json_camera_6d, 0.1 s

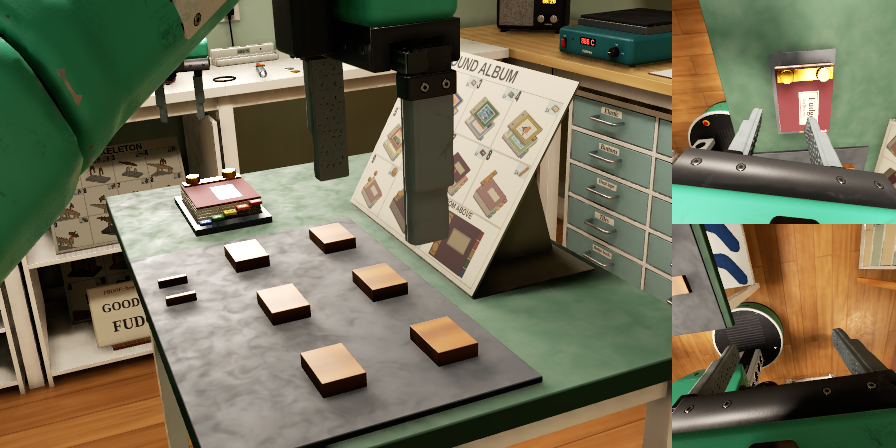R 21 -22 441, 6 93 36, 40 31 -86, 110. L -261 -188 1344, 6 93 37, 99 -10 9, 51. Camera 474, -6 -93 -36
{"right": {"position": [0.021, -0.022, 0.441], "rotation": [0.916, -0.198, 0.348, 0.395, 0.310, -0.865], "gripper": 0.110}, "left": {"position": [-0.261, -0.188, 1.344], "rotation": [-0.121, -0.356, 0.926, 0.991, -0.100, 0.091], "gripper": 0.051}}

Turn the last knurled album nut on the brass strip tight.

{"right": {"position": [0.021, -0.022, 0.441], "rotation": [0.916, -0.199, 0.348, 0.395, 0.311, -0.864], "gripper": 0.110}, "left": {"position": [-0.261, -0.191, 1.338], "rotation": [-0.121, -0.355, 0.927, 0.991, -0.098, 0.092], "gripper": 0.051}}
